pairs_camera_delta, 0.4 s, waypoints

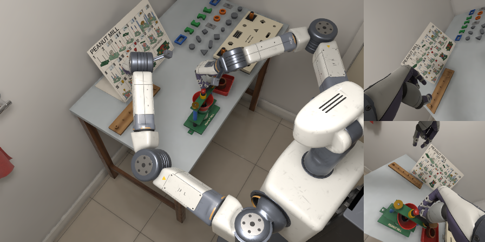R 88 -144 1300, 1 52 85, -84 -46 29, 0, tips 15 41 124, 24 49 125, 6 49 125, -10 41 62, -21 40 56. L -158 -166 1246, 2 53 85, 44 76 -48, 15, tips 15 -25 125, 15 -68 125, 6 -43 74, -10 -40 66, -21 -40 59. Base. Camera 1268, -2 -53 -85

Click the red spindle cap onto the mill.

R: position x=+17 y=-17 z=-30 grip=+77 thumb thumb_x=+0 thumb_y=-42 thumb_z=+0 index index_x=+1 index_y=+39 index_z=+2 middle middle_x=+0 middle_y=+44 middle_z=+1 ring ring_x=+0 ring_y=+0 ring_z=+3 little little_x=+0 little_y=+0 little_z=+3 | L: position x=+0 y=+0 z=+0 grip=+1 thumb thumb_x=+0 thumb_y=+0 thumb_z=+0 index index_x=-1 index_y=+0 index_z=+0 middle middle_x=+0 middle_y=+0 middle_z=+0 ring ring_x=+0 ring_y=+0 ring_z=+0 little little_x=+0 little_y=+0 little_z=+0 | base forward=+0 left=+0 turn_left=+0.0
